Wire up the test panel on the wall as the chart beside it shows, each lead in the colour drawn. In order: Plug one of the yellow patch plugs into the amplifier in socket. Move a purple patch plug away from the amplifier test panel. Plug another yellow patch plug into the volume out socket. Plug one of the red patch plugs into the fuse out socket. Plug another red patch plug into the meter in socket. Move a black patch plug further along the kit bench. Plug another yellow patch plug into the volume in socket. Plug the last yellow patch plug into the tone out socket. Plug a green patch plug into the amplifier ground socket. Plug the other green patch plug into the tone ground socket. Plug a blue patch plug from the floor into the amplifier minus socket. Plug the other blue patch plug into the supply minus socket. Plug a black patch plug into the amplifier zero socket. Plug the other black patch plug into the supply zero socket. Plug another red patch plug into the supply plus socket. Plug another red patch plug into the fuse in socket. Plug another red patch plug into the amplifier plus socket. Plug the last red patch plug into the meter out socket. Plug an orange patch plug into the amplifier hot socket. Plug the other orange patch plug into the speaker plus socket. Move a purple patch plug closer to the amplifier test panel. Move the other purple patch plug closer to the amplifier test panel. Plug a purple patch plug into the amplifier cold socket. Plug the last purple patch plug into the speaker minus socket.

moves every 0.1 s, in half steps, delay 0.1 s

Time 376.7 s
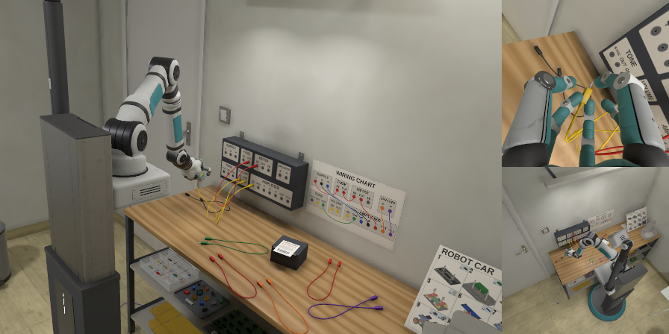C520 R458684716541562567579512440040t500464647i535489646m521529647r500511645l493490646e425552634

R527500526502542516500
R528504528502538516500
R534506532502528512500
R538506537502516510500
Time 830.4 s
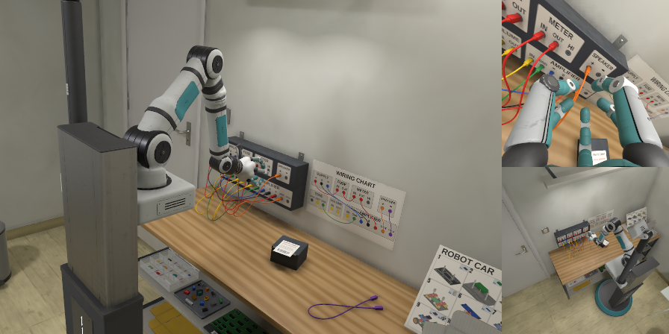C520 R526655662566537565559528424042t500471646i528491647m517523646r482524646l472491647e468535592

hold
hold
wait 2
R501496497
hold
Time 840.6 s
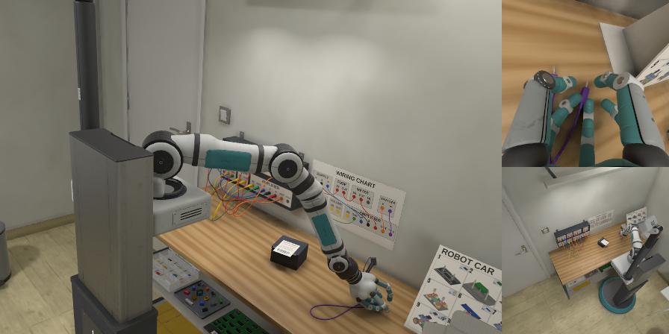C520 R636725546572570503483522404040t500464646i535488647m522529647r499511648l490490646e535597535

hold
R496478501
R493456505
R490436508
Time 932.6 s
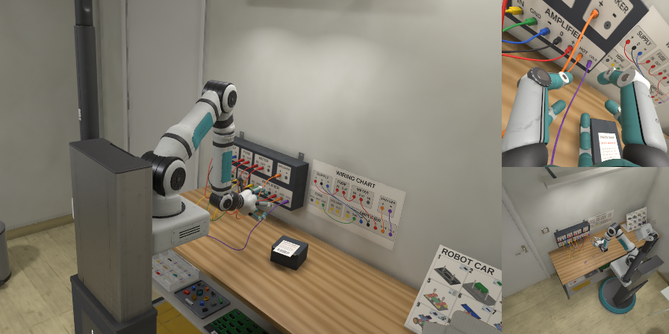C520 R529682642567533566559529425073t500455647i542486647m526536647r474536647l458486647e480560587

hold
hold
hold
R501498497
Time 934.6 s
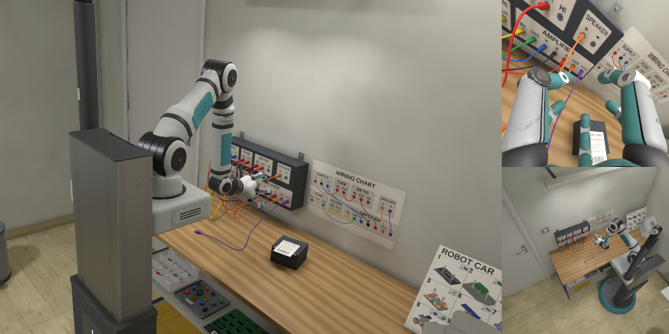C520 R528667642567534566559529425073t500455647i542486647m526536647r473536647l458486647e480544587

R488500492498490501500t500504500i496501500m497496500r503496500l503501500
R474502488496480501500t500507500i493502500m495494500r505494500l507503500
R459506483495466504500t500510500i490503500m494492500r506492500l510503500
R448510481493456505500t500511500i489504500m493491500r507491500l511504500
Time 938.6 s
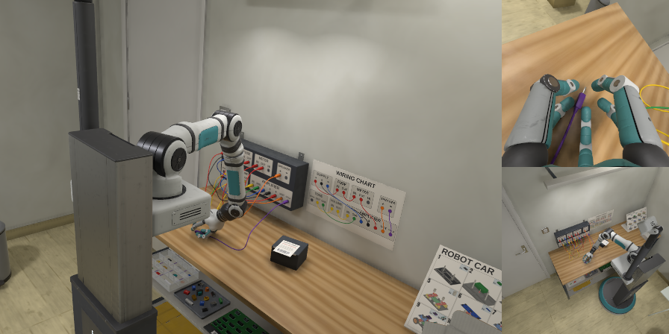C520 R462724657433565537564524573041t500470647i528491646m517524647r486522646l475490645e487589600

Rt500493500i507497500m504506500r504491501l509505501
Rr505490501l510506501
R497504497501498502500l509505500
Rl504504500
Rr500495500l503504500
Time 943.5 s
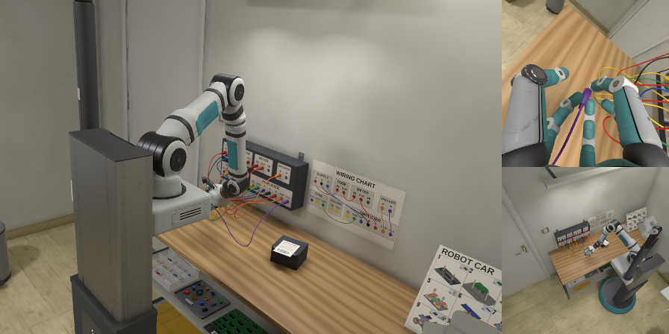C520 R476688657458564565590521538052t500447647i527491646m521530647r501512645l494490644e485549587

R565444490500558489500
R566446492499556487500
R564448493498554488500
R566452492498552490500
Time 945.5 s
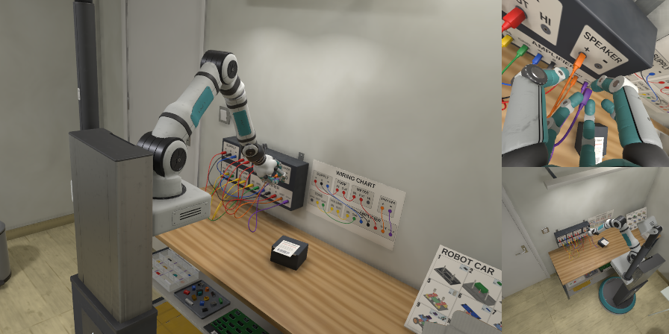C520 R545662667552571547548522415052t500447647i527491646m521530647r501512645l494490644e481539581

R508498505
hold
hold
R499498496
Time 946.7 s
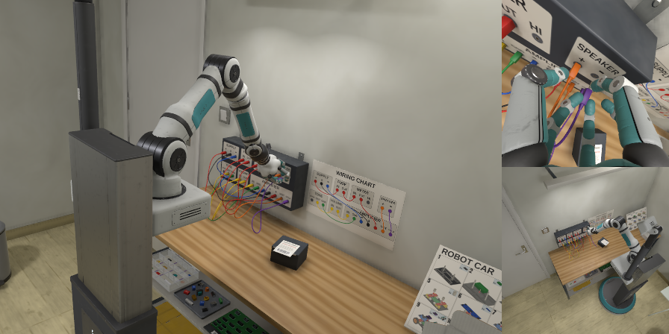C520 R548662670552571548548522415052t500447647i527491646m521530647r501512645l494490644e482540582

R508496503
R504500500
R504500500
R506500500
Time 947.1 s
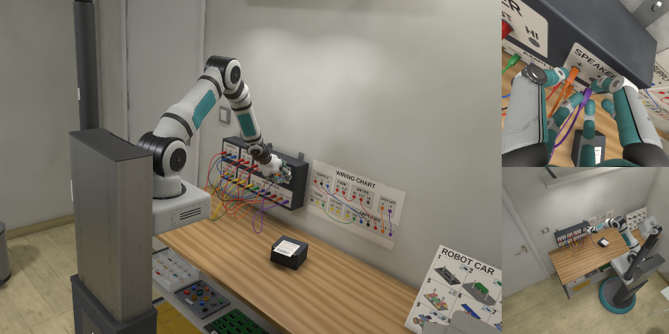C520 R549662672552571548549522415052t500447647i527491646m521530647r501512645l494490644e483541583

R506500500
R504500500
R504500499
R504498499
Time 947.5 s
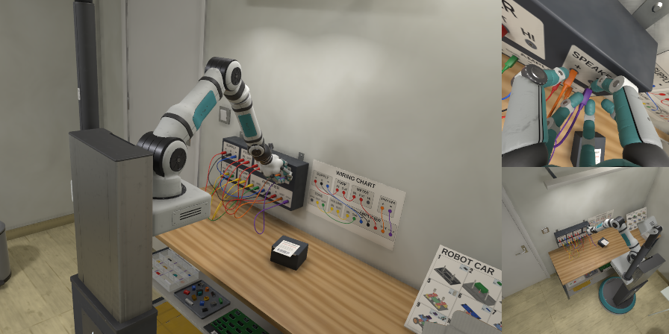C520 R550662672552571548548522415052t500447647i527491646m521530647r501512645l494490644e483542583

R502496499
hold
hold
hold
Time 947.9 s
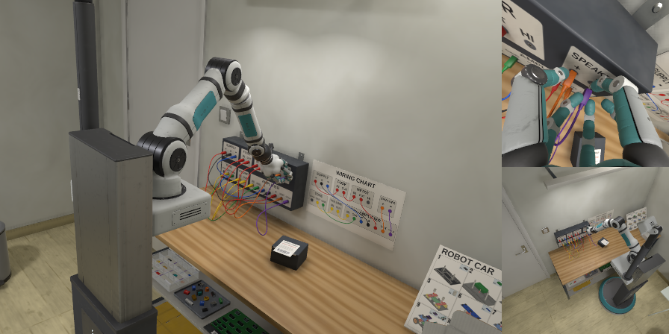C520 R550662673552571548548522415052t500447647i527491646m521530647r501512645l494490644e483542583

hold
R500498496506500493500
R500498496512500487500
R499498496514500486500
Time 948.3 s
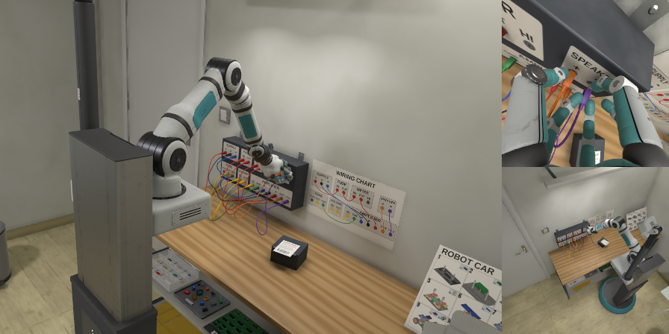C520 R551662673555566551550523416052t500447647i527491646m521530647r501512645l493490645e483543583

R499496496516500485500
R499496496516500485500
R499496496512500487500
R500496500507500491500
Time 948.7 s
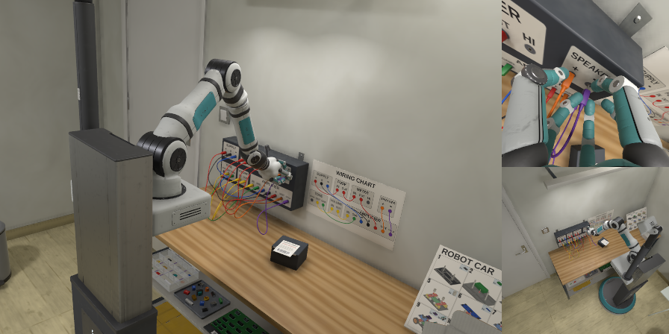C520 R550662673561555557552527419052t500447647i527491646m521530647r500512645l493491645e483544585

R503498503
R508496503
R510496505
hold
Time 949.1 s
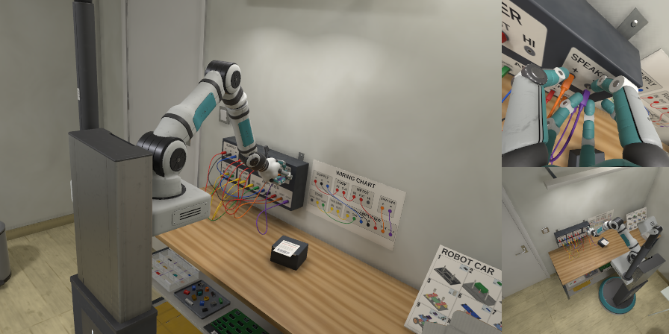C520 R551661673562553558553527419052t500447647i527491646m521530647r500512645l493491645e483545585

hold
hold
hold
R501496497
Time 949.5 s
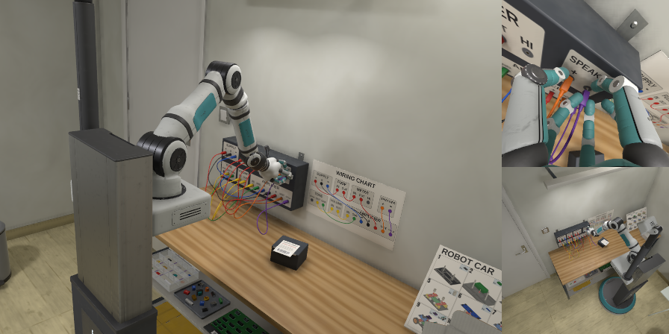C520 R551661674562553558553527419052t500447647i527491646m521530647r500512645l493491645e484545585

hold
hold
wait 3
Rt500517500i494502500m492489500r494509500l490497500
Rt500524501
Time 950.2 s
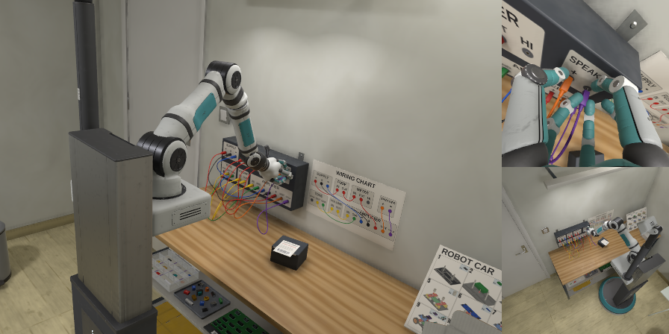C520 R552661674562553558553527419050t500450647i526492646m520528647r499513645l491491645e484545585

Rt500524500m493490500r494509500l490496500
Rt500517499r492508499l489497499
Rt500510499r493502501l492501501
Rr495498501l495503502
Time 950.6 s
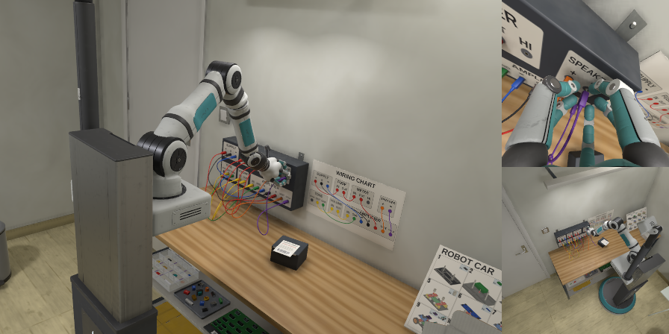C520 R552661674562553558553527419032t500476647i521493646m514519647r490523644l480488644e484545585

Rr497496502l499504503
hold
Rl501502501
hold
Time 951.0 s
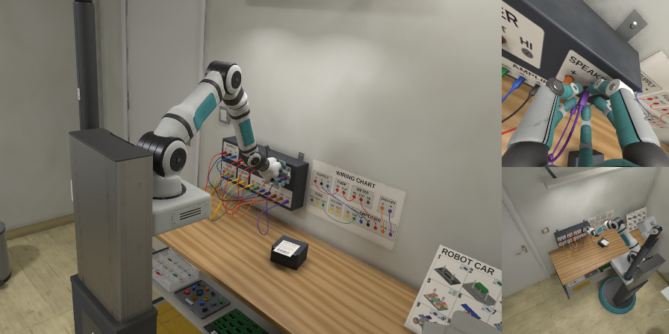C520 R552661674562553558553527419029t500478647i521493646m513518647r487519646l478492647e484545585

hold
hold
hold
R498500494505500496500
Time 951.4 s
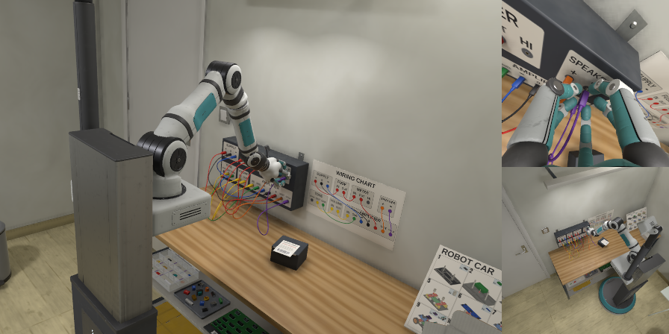C520 R552661674562553558553527419029t500478647i521493646m513518647r487519646l479493647e484545585

R495502491511498489500
R495506491516498481500
R495508493519498478500
R495510493521498477500
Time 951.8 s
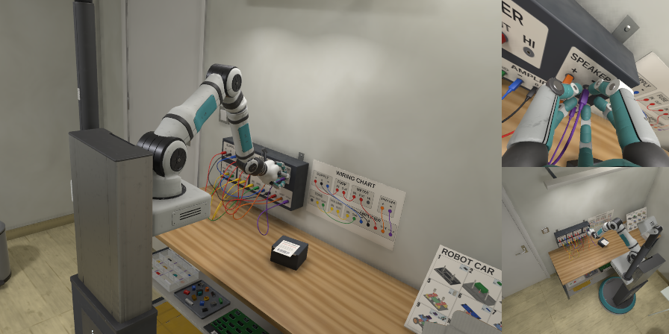C520 R551662673567539564557529423029t500478647i521493646m513518647r487519646l479493647e484550588

R497508493523498476500
R497506493520498480500
R498504494513498484500
R499500496507500491500
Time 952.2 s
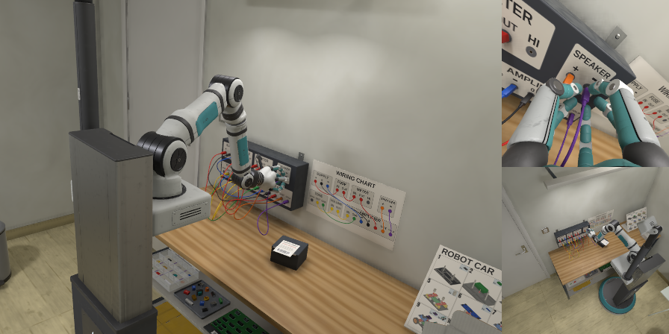C520 R550664672570519569563530428029t500478647i521493646m513518647r487519646l479493647e486559592

hold
hold
hold
hold
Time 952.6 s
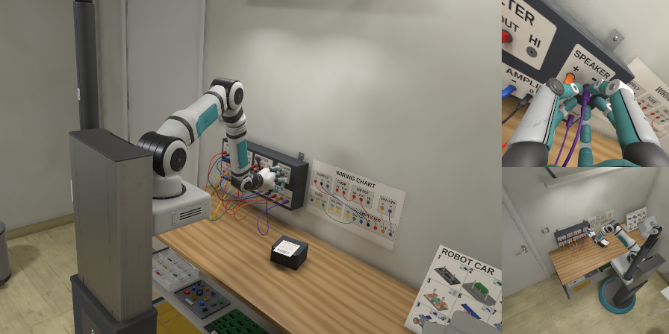C520 R550664672570517569563530428029t500478647i521493646m513518647r487519646l479493647e486559592

hold
Rt500504500i497501500m498497500r501497500l504502500
Rt500505500i496501500m497495500r502496500l505502500
Rt500505500i496501500m497495500r502496500l505502500
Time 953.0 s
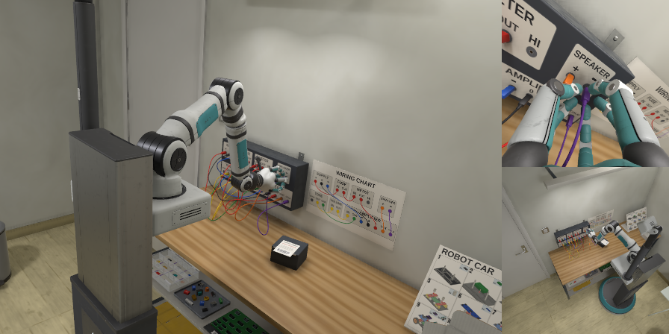C520 R550664672570517569563530428024t500481647i519494646m512516647r488517646l481494647e486559592

Rt500505500i496501500m496495500r503496500l506502500
Rt500505500i496502500m496495500r503496500l506502500
Rt500505500i495502500m496495499r503496500l506502499
Rt500505500i495502500m496495499r503495500l501500499
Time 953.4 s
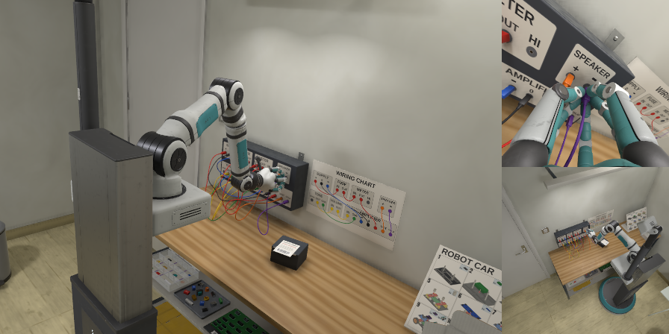C520 R550664672570517569563530428013t500487647i515495647m509512648r491513647l486495648e486559592

Rt500506500i495501500m499499499r500499500
Rt500500499i495502500
R501498497t500513492i484505490m488484489r511485489l519507490
Rt500523484i471509477m480472476r520473477l532511477
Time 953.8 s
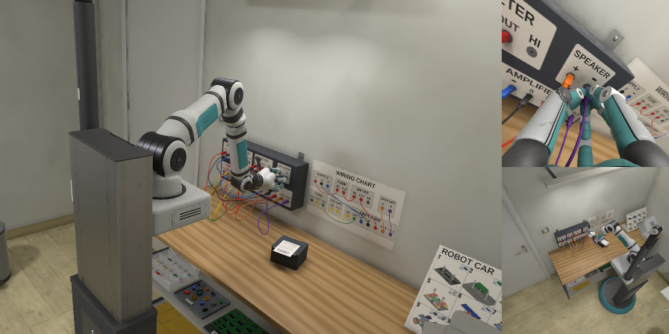C520 R550664672570517569563530428011t500489647i511497647m508511647r491512647l487495647e486559592

Rt500524484i470509475m480471475r520473476l532511476
Ri471509476
Rt500522485
hold
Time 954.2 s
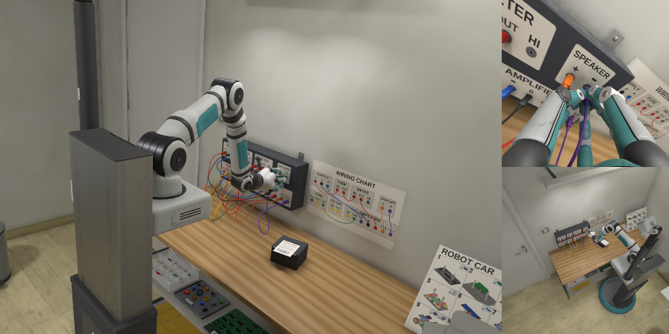C520 R550664672570517569563530428007t500490646i511497647m507511647r492509646l489496646e486560592

hold
hold
hold
R508498503
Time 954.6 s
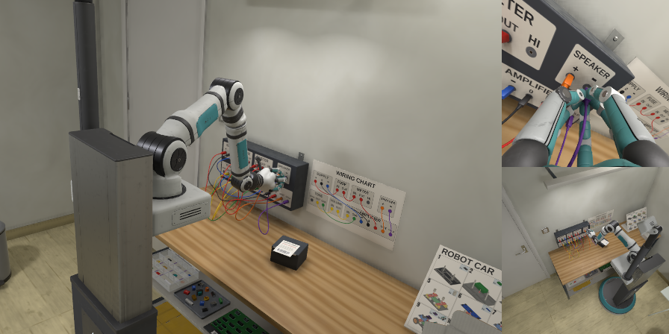C520 R550664672570517569563530428007t500490646i511497647m507511647r492509646l489496646e486560592

R515498511
R521496516t500524482i468510472m478469470r521473473l533511472
R525498521t500527480i465511469m477467466r523471469l536512468
R527498522t500529477i463512464m475465461r525469464l539513463
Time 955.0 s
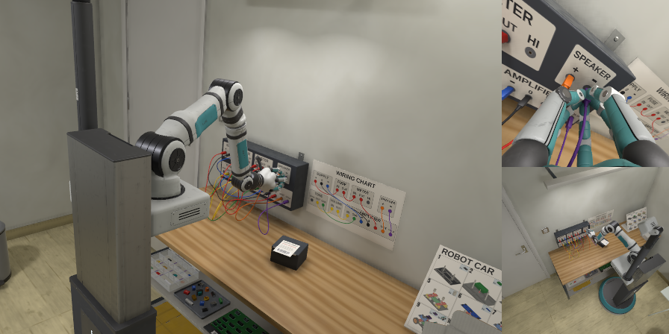C520 R551664673570517569563530428007t500491646i510498646m506511647r491508646l489496646e487561593

R527498522m476464461
R523498515i463511465l538514464
hold
hold
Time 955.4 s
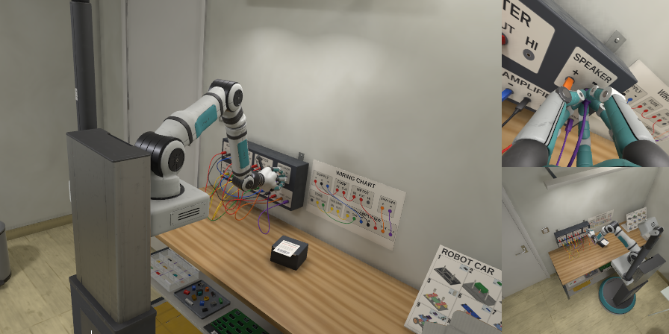C520 R552663675570517569563530428006t500492645i510498645m505512647r491507646l490495646e487561593

hold
hold
R518500508
R511500502
R505500496
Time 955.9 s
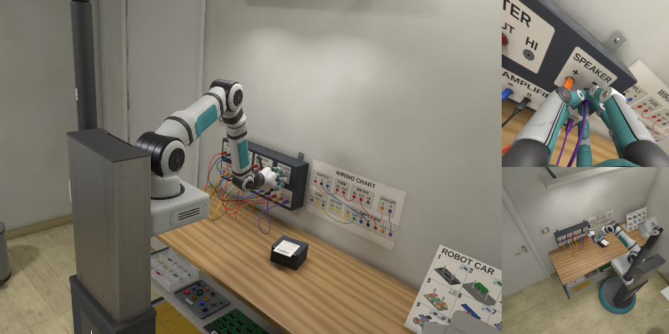C520 R552663674570517569563530428006t500491645i510498645m505512647r490507646l490495646e487561593

R501500491
R501500491
R501500491
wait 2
R500500494t500524481i467509470m480467467r524473470l534513469
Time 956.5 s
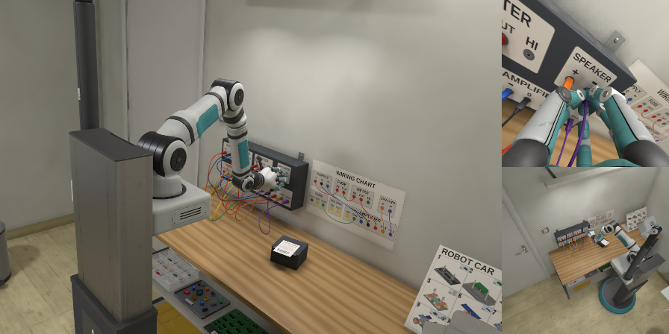C520 R551663674570517569563530429006t500491645i510498645m505512647r490507646l490495646e487560593

R501500497t500508492i485504487m491483484r513488486l516507486
Rt500487500i509496499m506504497r498509498l492499498
R498500494t500480502i517493502m512512500r492516501l483496501
R484498480t500479502i519493502m513514501r491519502l481496502
R468494465t500488502m510511502r492513503
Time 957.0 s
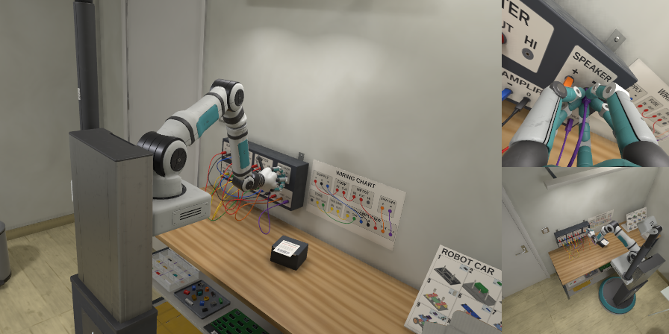C520 R551664673570517569563530428026t500478646i520494645m512517645r487516645l481493645e486560592

R454486453497500503500t500494501i506498501m503504501r497505501l494499501
R446478443491500510500t500499500i501500500l499500500
R444466442486500514500t500501500r501499500l501500500
R448460447483500517500i499501500
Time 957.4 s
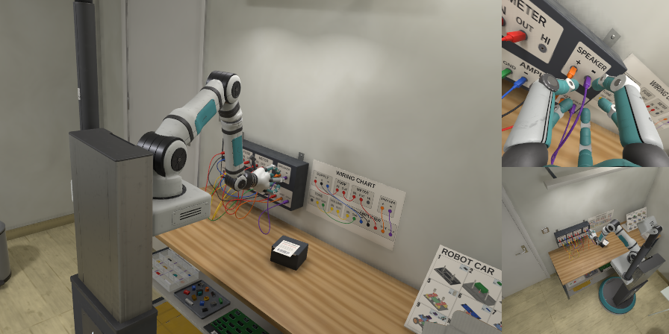C520 R541661663569524568561530427045t500469647i529490647m518524647r482525646l471491647e481547588

R460464457487500516500
R473474469489500511500i499500500
R486486486
R496494495499500503500
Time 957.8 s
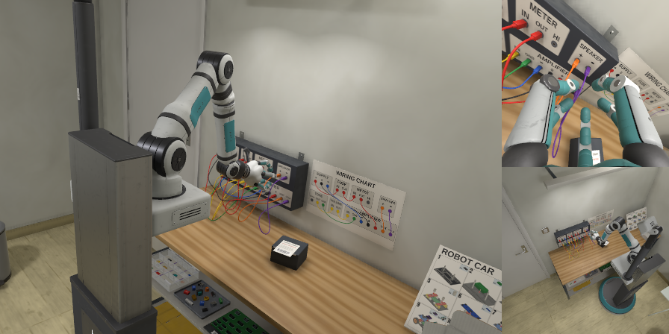C520 R533655655566537565559528424043t500470647i528491646m517524647r483524646l472491647e476536581

hold
hold
hold
hold
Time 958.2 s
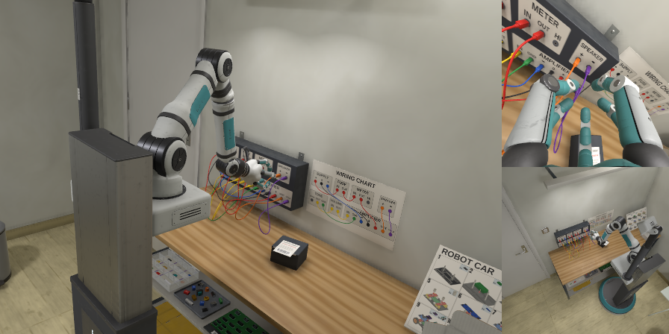C520 R532655655566538565559529424043t500470647i528491646m517524647r483524646l472491647e476536581

hold
hold
hold
hold
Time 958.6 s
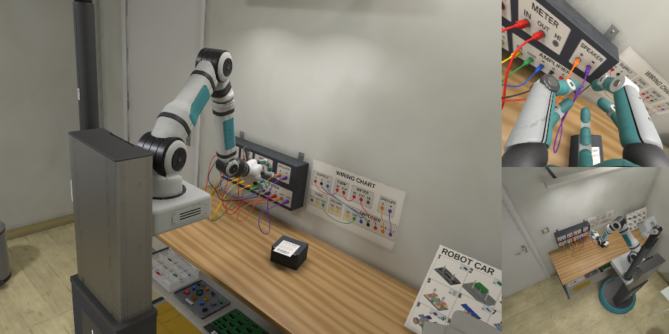C520 R532655655566538565559529424043t500470647i528491646m517524647r483524646l472491647e476536581

hold
hold
hold
hold
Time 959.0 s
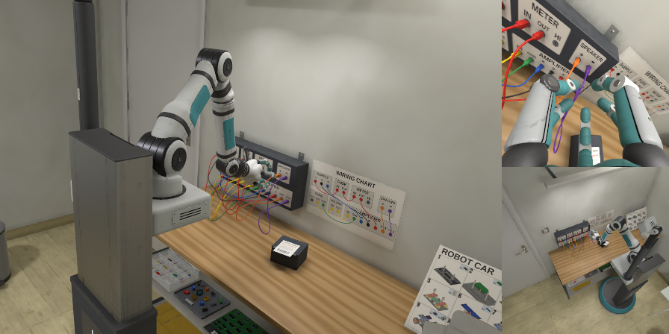C520 R532655655566538565559529424043t500470647i528491646m517524647r483524646l472491647e476536581

hold
hold
R489494487497500503500t500499500i501500500m501501500r499501500l499500500
R477488474494500507500t500496500i504499500m503504500r497504500l496499500
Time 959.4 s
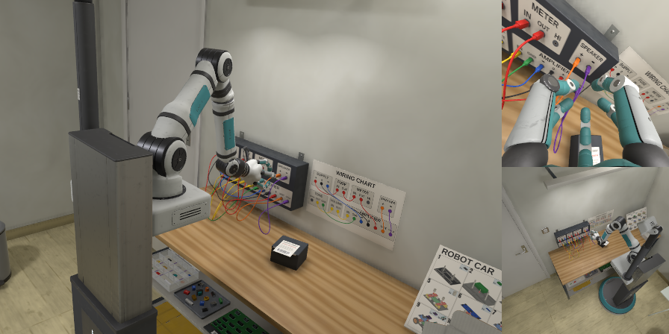C520 R532655655566538565558529424043t500470647i528491646m517524647r483524646l472491647e475535580

R467482463491500510500t500492500i508498500m505506500r495507500l493498500
R458480458488500513500t500490500i510497500m506508500r494508500l490497500
R455480455486500514500t500489500i511496500m507509500r493509500l489496500
R455480455486500514500t500489500i511496500m507510500r493510500l488496500
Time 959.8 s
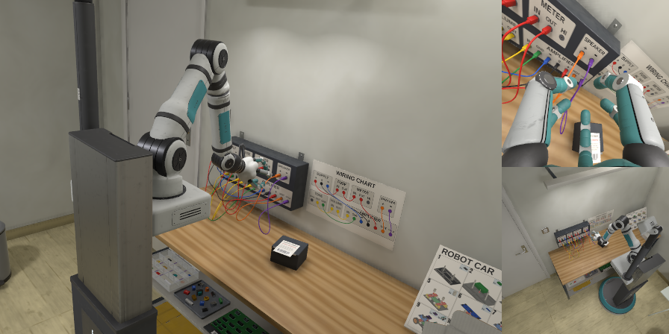C520 R524651647562548562556527422060t500461647i536489646m522530647r478531646l464489647e469525572

R457480454486500514500t500489500i511496500m507510500r493510500l488496500
R457480454487502516500t500489500i512496500m507510500r493510500l489496500
R455480455487500516500t500490500i510497500m506509500r494509500l490497500
R455480455486500514500
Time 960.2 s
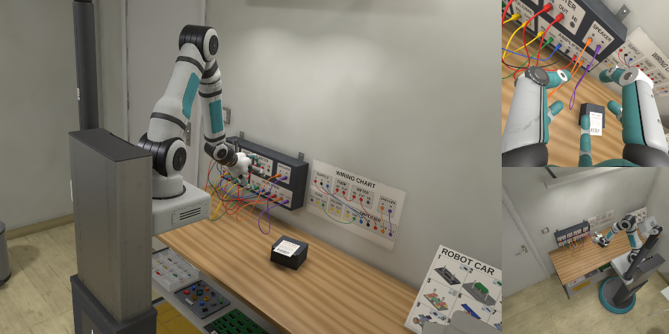C520 R514648637556561556553525419088t500448647i549484647m530542647r470542647l451484647e462516560

R458480456486500514500i504499500
R458482458486500514500r499501500
R468486465489500511500
R478490476494500507500
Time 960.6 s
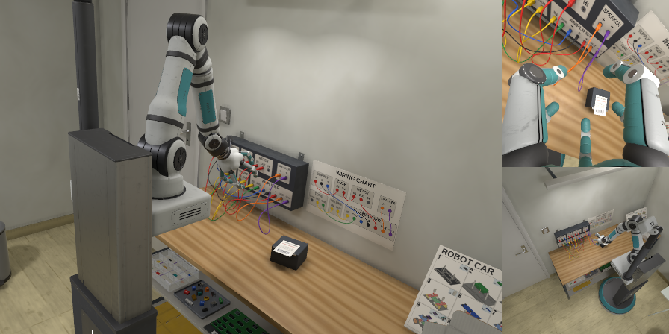C520 R504644627550572549551521417098t500443647i554483647m533546647r467546647l446483647e457510548

R491494486496500506500
R499496496499500503500
hold
hold
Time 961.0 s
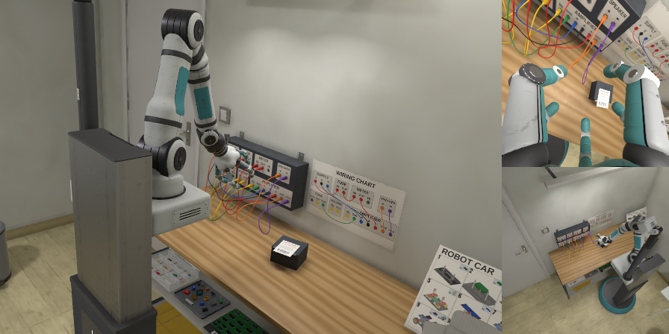C520 R502643625548574547550521416098t500443647i554483647m533546647r467546647l446483647e456509546

hold
hold
hold
hold
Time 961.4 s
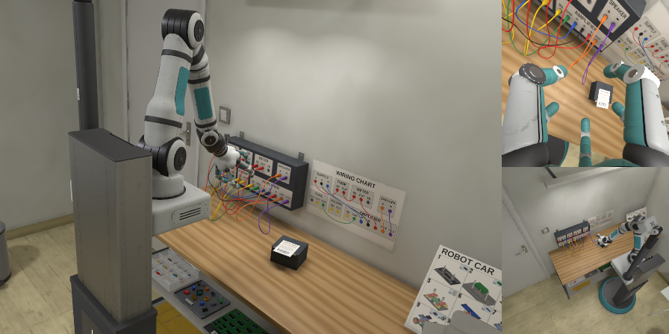C520 R502643625548574547550521416098t500443647i554483647m533546647r467546647l446483647e456509546

hold
hold
hold
hold
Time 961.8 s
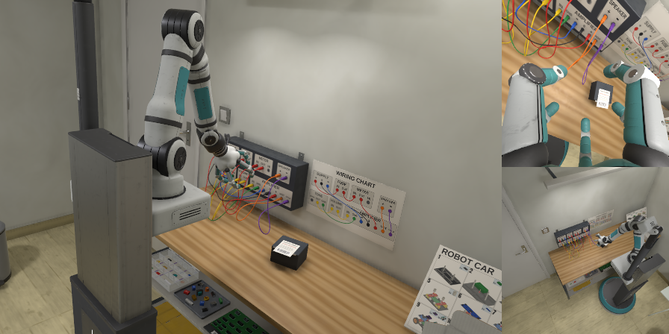C520 R502643625548574547550521416098t500443647i554483647m533546647r467546647l446483647e456509546

done
